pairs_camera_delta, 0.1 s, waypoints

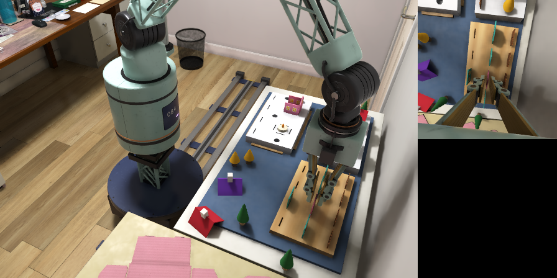R 286 147 950, 0 75 66, 89 30 -34, 16. Camera 1629, 0 -75 -66

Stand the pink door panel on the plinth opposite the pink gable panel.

position x=+0 y=+1 z=+1 rotation rx=-0.3 ry=-0.3 rz=-0.4 grip=-16
